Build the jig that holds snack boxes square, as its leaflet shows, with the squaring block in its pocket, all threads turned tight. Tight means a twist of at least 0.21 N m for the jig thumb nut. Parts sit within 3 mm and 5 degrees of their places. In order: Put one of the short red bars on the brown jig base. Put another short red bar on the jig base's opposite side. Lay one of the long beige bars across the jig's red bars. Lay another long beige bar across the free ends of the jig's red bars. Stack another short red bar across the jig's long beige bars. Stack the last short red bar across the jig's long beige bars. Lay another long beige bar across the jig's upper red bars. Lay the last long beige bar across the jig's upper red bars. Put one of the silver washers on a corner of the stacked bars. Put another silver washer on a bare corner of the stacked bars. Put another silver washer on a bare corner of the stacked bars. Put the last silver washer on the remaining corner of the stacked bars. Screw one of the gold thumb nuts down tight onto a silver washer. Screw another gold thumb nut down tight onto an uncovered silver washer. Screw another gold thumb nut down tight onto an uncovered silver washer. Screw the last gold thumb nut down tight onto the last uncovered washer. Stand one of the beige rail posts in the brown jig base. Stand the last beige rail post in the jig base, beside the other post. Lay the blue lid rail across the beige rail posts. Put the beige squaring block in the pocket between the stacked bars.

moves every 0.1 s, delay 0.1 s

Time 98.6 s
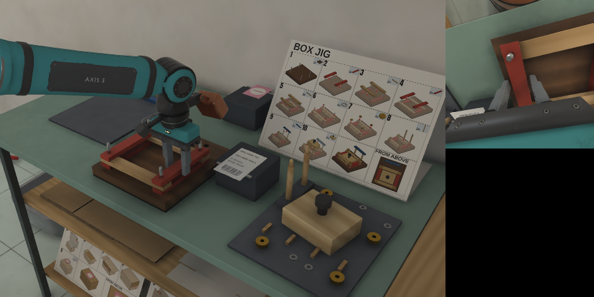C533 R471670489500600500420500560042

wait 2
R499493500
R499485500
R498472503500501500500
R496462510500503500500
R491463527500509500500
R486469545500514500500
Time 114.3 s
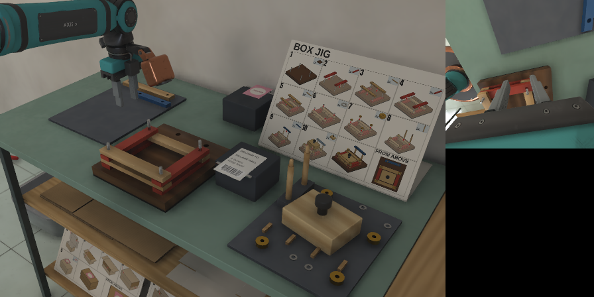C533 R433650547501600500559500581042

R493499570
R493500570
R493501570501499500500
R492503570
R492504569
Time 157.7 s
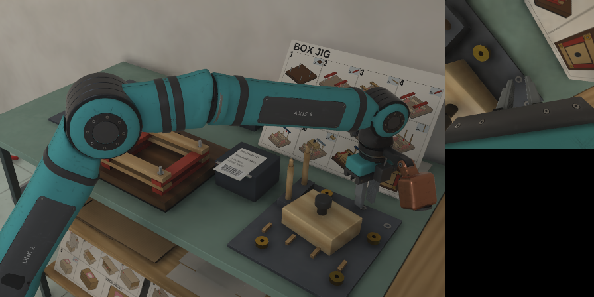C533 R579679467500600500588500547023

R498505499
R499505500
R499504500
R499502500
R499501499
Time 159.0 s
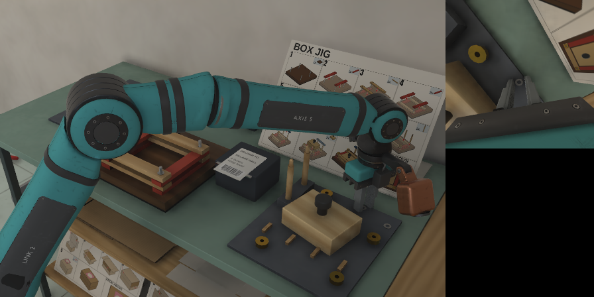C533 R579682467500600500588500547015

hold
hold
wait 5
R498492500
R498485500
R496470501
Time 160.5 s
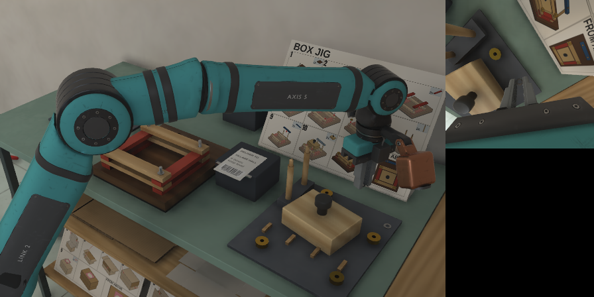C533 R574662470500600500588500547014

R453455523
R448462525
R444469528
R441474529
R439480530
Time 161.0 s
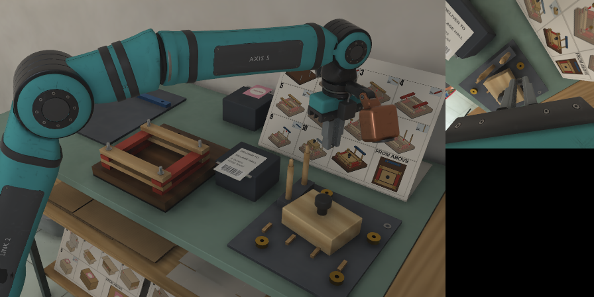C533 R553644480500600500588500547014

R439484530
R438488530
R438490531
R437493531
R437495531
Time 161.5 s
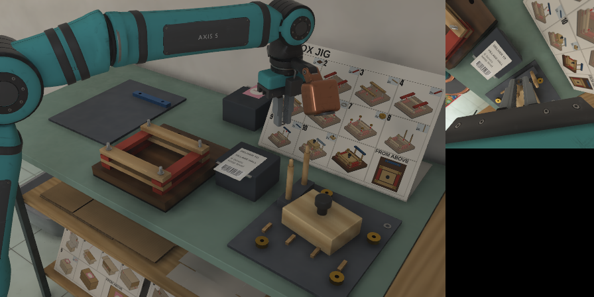C533 R526639493500600500588500547014

R437497531
R438498531
R438500531
R438501531
R437502530
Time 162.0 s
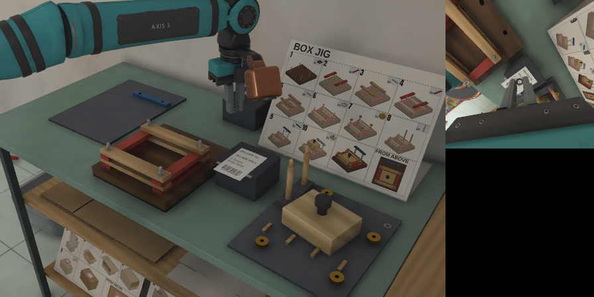C533 R500638507500600500588500547014

R437503531
R438504531
R438506531
R438509531
R439512530
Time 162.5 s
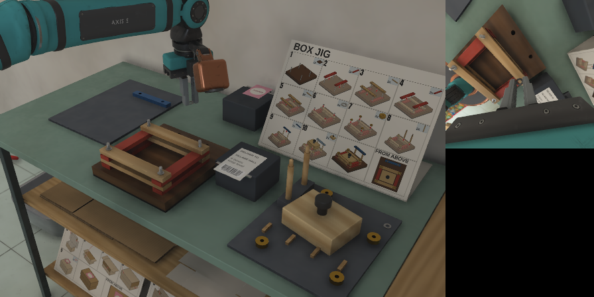C533 R473641520500600499588500547014

R443516528
R450519525
R461523520
R473523514
R484520508
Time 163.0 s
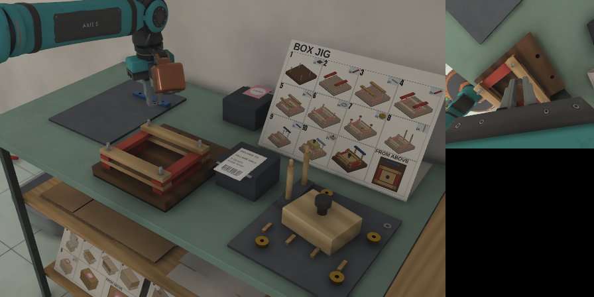C533 R451649531500600499588500547014

R492515503
hold
R499503500
hold
hold
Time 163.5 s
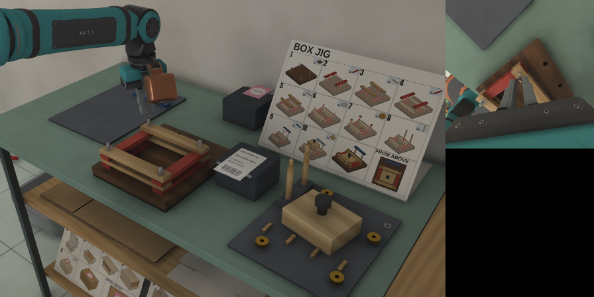C533 R448654533500600500588500547014

hold
hold
hold
R500499498
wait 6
R500500499
R500502499
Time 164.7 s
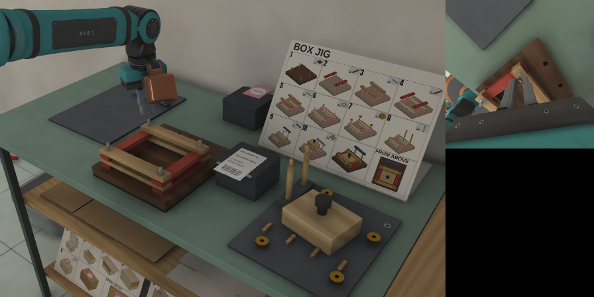C533 R448654533500600500588500547014

R500504499
R499505499
R499505499
R499504499
R500504499
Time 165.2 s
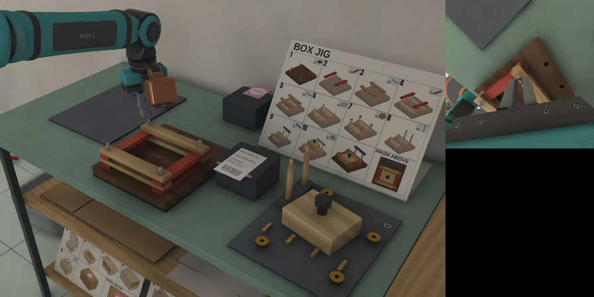C533 R448657532500600500588500547014

R500504499
R500505500
R499505500
R499504499
R499503499
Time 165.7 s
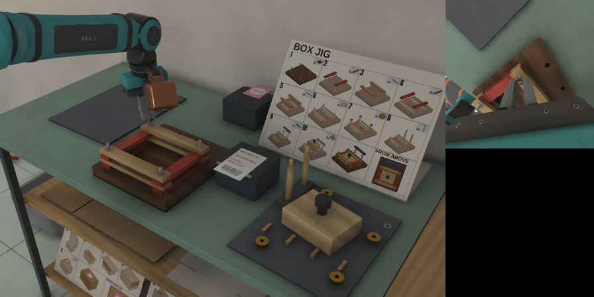C533 R448659532500600500588500547014

hold
R500502499
hold
R499502499
R499501500
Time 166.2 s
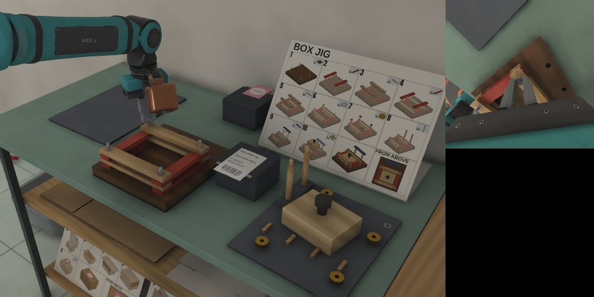C533 R448661532500600500588500547014

R499501500
R500502500
R500503499
R500504499
R499505499
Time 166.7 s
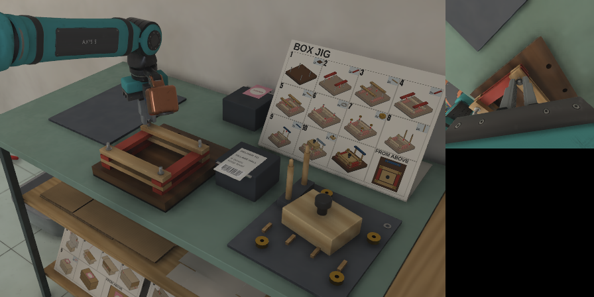C533 R448662532500600500588500547014

R499505499
R499505499
R500504499
hold
hold
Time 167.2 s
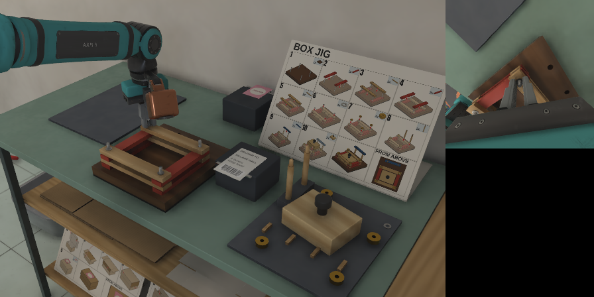C533 R448664532500600500588500547014

hold
R499499500500500500510
R499499500500500500509
hold
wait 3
R499493499
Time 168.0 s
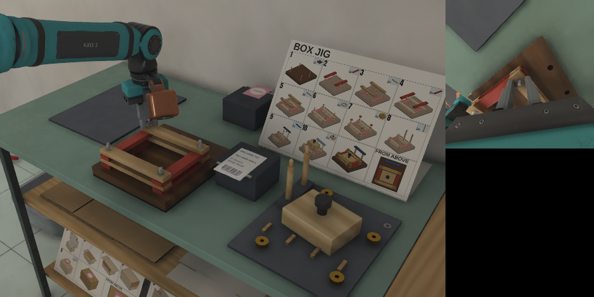C533 R448664533500600500588500547023

R501486498
R507475494
R517467489
R531465481
R543469474
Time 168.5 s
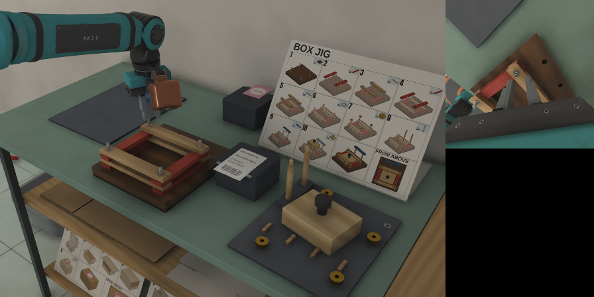C533 R454655529500600500588500547023

R552476468
R556482466
R557487465
R558489465
R558492465
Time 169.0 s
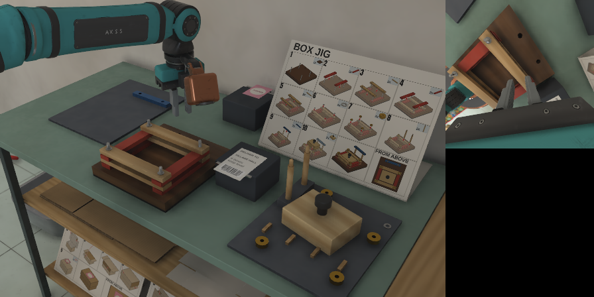C533 R475647517499600500588501547023

R558493464
R558495464
R558496464
R558496465
R558498465
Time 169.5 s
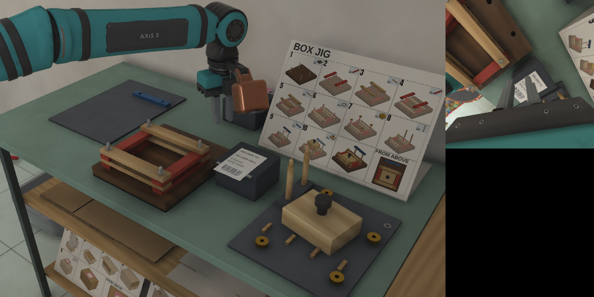C533 R503645501499600500588501547023

R558498465
R559499465
R558500464
R558501464
R558502465
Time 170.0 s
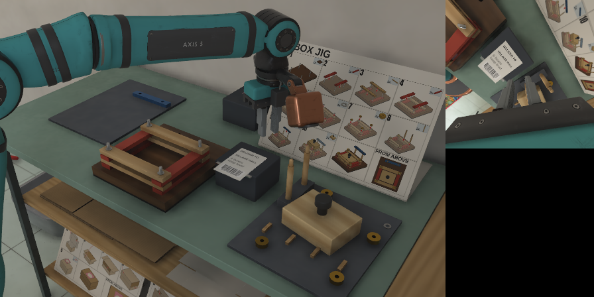C533 R529645486499600500588501547023

R558503465
R558506465
R557508465
R557510465
R556512466
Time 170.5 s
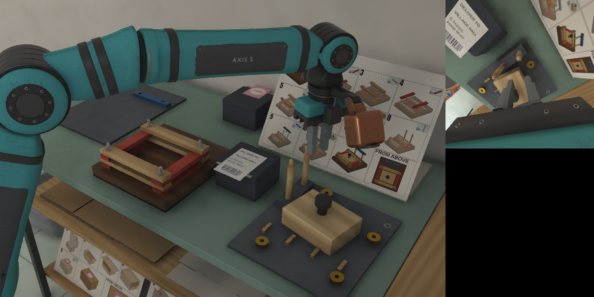C533 R555648471499600500588501547023

R556516466
R554520467
R552526469
R548532471
R540539475
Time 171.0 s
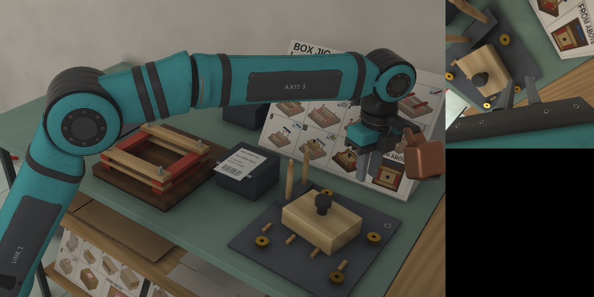C533 R579658457499600500588501547023

R531542480
R520540487
R512534492
R505525496
R501516498
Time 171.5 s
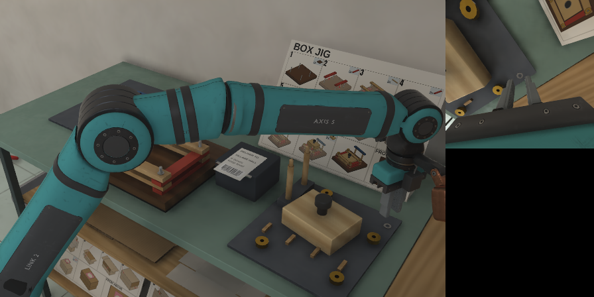C533 R588675452499600500588500547023

R499508499
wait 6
R499498500
hold
hold
R498498500
hold
hold
R499498500
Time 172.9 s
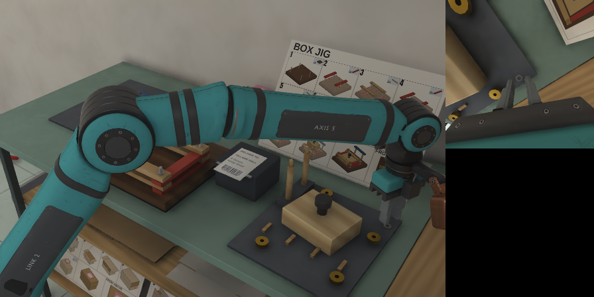C533 R588677452500600500588500547023

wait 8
R499499500
R499501500
R499503500
R499505499
R499505499
R498505499
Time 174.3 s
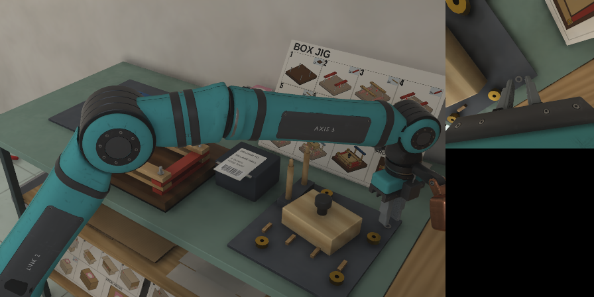C533 R588679452500600500588500547023

R498505500
R499505500
R499504500
R499503500
hold
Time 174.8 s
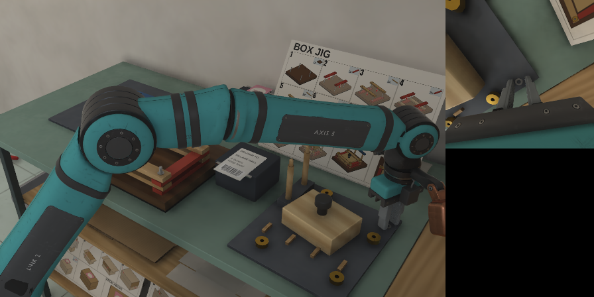C533 R588682452500600500588500547023

hold
hold
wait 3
R499498499500500500477
hold
hold
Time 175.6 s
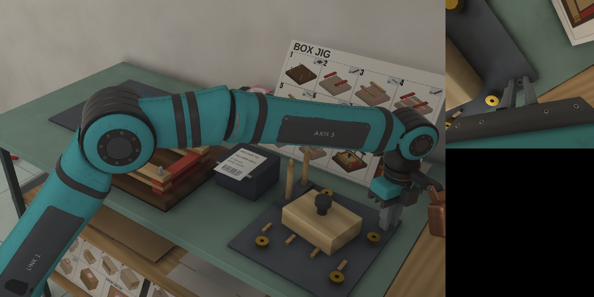C533 R588682452500600500588500547014

hold
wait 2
R499493500
R498485500
R496470501
R492458503
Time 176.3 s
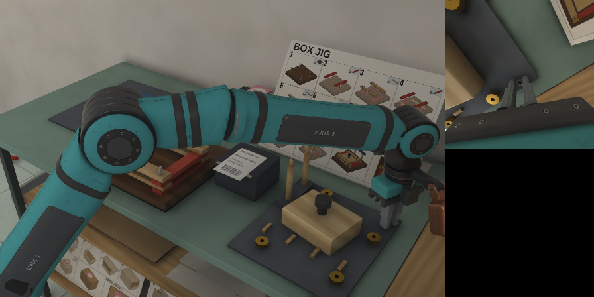C533 R588680452500600500588500547014

R484447508
R474443513
R463446519
R454453523
R448462526
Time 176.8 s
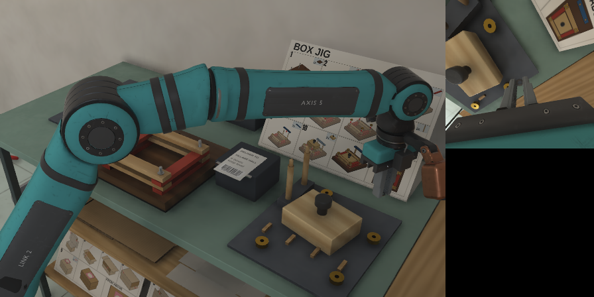C533 R579658457500600500588500547014

R443470529
R441478530
R439483532
R438488532
R438491532
